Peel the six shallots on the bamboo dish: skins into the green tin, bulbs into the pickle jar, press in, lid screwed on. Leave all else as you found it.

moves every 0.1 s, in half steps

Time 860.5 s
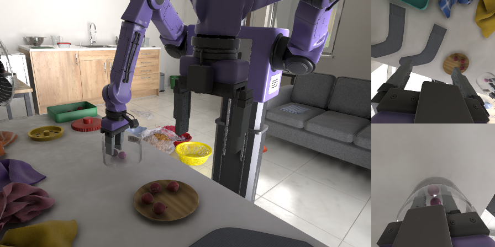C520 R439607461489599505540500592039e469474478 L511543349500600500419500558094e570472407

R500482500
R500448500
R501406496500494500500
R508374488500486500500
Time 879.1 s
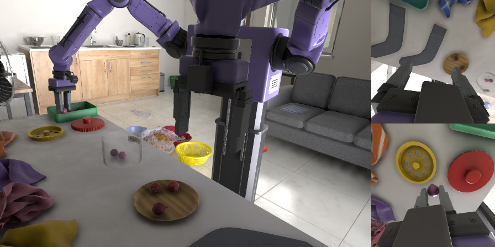C520 R376586507496600493541508591029e437471518 L511543349500600500419500558094e570472407

R607484370504468493500
R615482378504468493500
R623482387504468493500
R630484396504468493500
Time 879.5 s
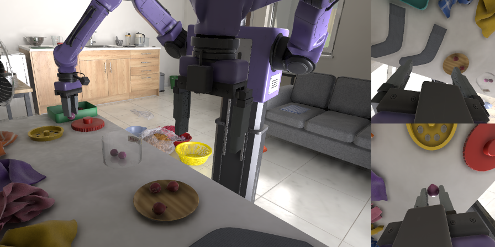C520 R394583486500600496524504597029e446465507 L511543349500600500419500558094e570472407

R638484404502468492500
R644486412503468490500
R651488425503470490500
R656490435503470490500
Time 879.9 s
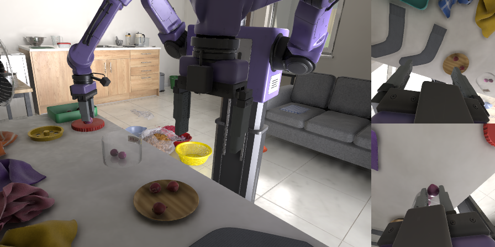C520 R418581471505600499506501600029e458460500 L511543349500600500419500558094e570472407

R659494444502470492500
R661500451500472492500
R658516456500474492500
R645538463500476492500
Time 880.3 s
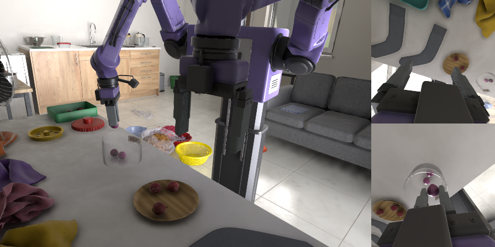C520 R444581463509600501489500599029e470456496 L511543349500600500419500558094e570472407

R602580473500482494500
R558618482
R523632492
R506618495
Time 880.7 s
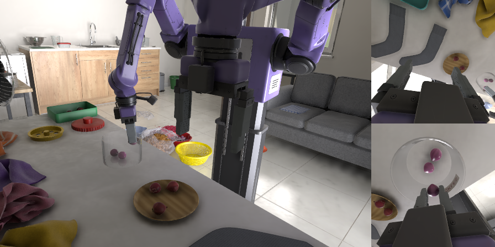C520 R458597459511599503481499598029e469465485 L511543349500600500419500558094e570472407

R501578498
R498538499
hold
hold
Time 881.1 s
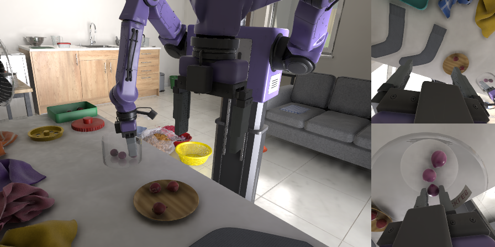C520 R458607459511599502481500598029e464472481 L511543349500600500419500558094e570472407

hold
hold
R500500500
R500500500500500500511
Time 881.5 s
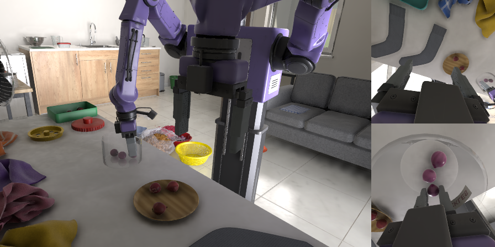C520 R457607459511599502481500598029e464472481 L511543349500600500419500558094e570472407

hold
hold
hold
hold
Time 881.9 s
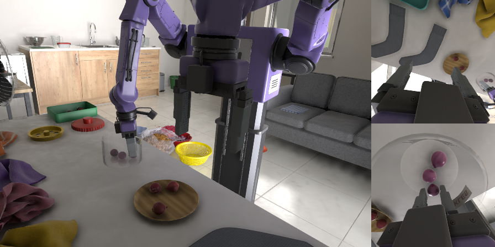C520 R457607459511599502481500598040e464473481 L511543349500600500419500558094e570472407

hold
R502494501
R502464501
R500428500
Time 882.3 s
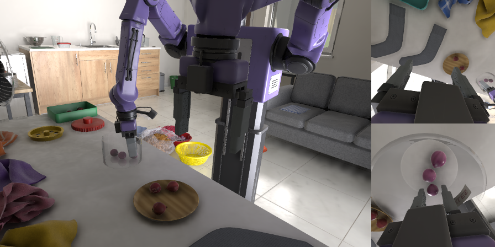C520 R457606459511599502481500598040e465471482 L511543349500600500419500558094e570472407

R501386498500498500500
R503364497500492500500
R513380485498470499500
R522414475496446501500
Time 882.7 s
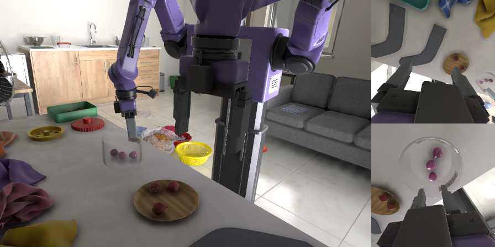C520 R458586458511599502477501597040e473458492 L511543349500600500419500558094e570472407

R530454465496426501500
R531480459496416501500
R534494456496412501500
R534498458494412500500
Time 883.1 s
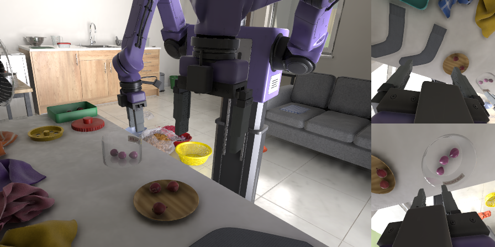C520 R463580452509600504437503578040e476456493 L511543349500600500419500558094e570472407

R536500459494414500500
R534500458494414500500
R534500458496414501500
R534500458496414499500
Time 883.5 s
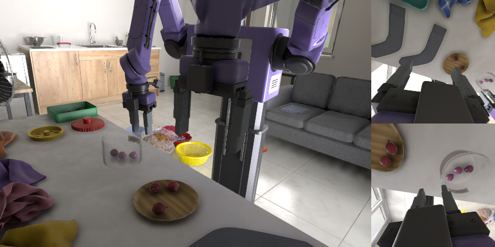C520 R469580445507600505407504538040e474458491 L511543349500600500419500558094e570472407

R534504458498414499500
R536508459498412499500
R536514459498412499500
R536516459499414498500
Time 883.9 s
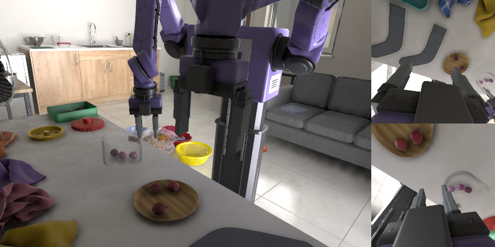C520 R474581438504600507401505488040e473461488 L511543349500600500419500558094e570472407

R534518458499414498500
R534518458499414498500
R534518458499414498500
R534518458499414498500
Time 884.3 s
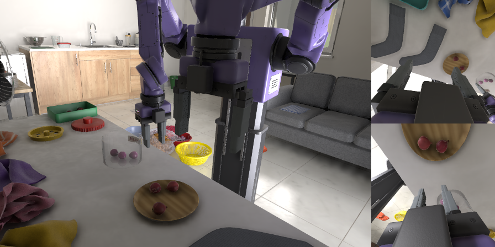C520 R480584431502600508419506442040e470467483 L511543349500600500419500558094e570472407

R534518458501414498500
R534518458501414496500
R534518458501414496500
R534518458501414496500
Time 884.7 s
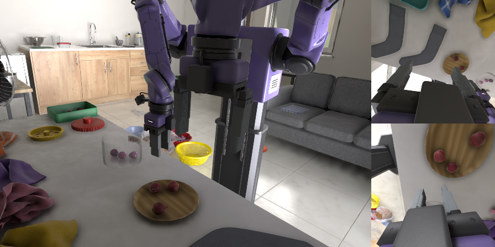C520 R486587424500600509456508410040e468474477 L511543349500600500419500558094e570472407

R536518459503414497500
R536520459503414497500
R536520459504414495500
R533524460504416495500
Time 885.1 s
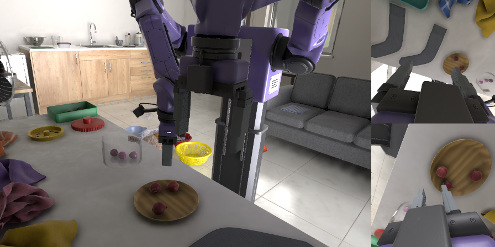C520 R491591417497599510505511401040e468483472 L511543349500600500419500558094e570472407

R527540466504430495500
R520554477503450497500
R510546488501472498500
hold
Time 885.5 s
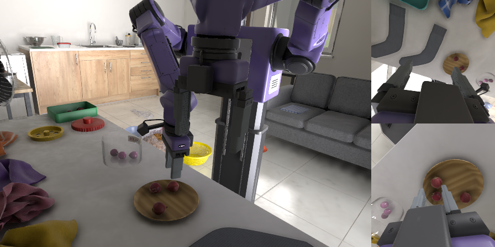C520 R495598413496599512537512408040e470493468 L511543349500600500419500558094e570472407

R501508498
hold
hold
hold
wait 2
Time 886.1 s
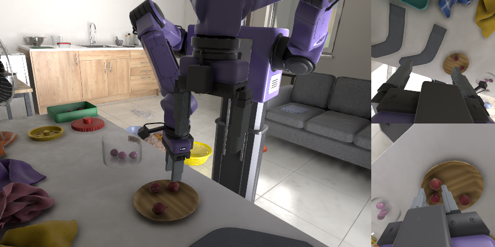C520 R495599413496599511539512409040e470494467 L511543349500600500419500558094e570472407

hold
R498500499
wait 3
R500520500500506500500
R500540500500512500500
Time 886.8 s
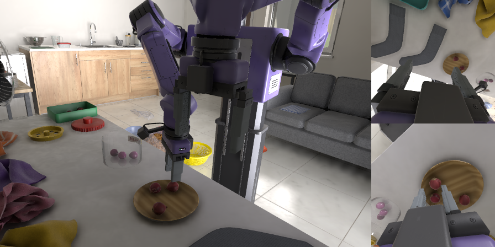C520 R495599412496599511538512408040e470494467 L511543349500600500419500558094e570472407

R502556501500518500500
R501556498500518500500
R501540498
hold
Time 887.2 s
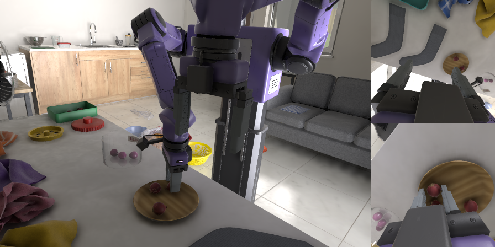C520 R495608412497599512530512405040e471500465 L511543349500600500419500558094e570472407

hold
hold
hold
R500500500500502500497
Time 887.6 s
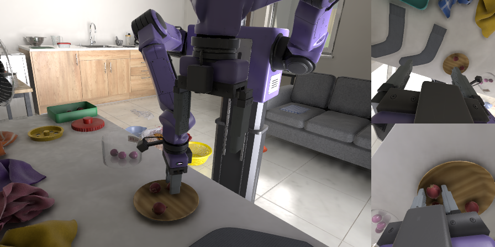C520 R495609412497599511529512405040e472500465 L511543349500600500419500558094e570472407

hold
R500500500500500500497
hold
R501500502500500500497
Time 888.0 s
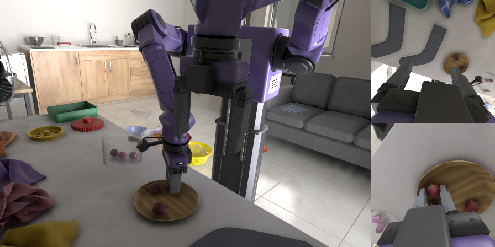C520 R495609412497599511529512405032e472500465 L511543349500600500419500558094e570472407

hold
R500500500500500500497
R500500500
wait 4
R499480502
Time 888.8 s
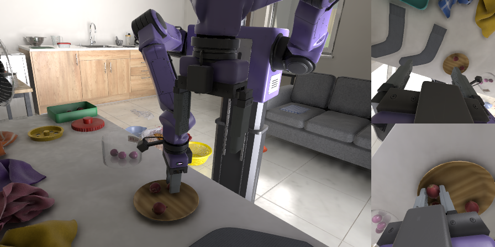C520 R495609412497599511529512405031e472500465 L511543349500600500419500558094e570472407

R498446501500502500500e488464513
R477416508499514502500e475438526
R440400519496534505500
R401408535496556507500
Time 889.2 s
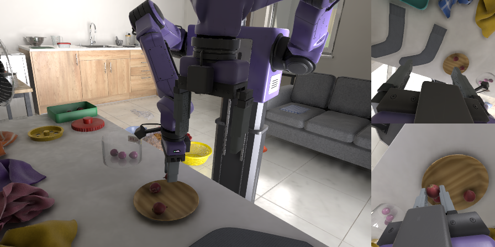C520 R492598413496599511522511403031e468492468 L511543349500600500419500558094e570472407

R373424545495574509500
R359440551493584508500
R350448552493588508500
R349452556493590508500
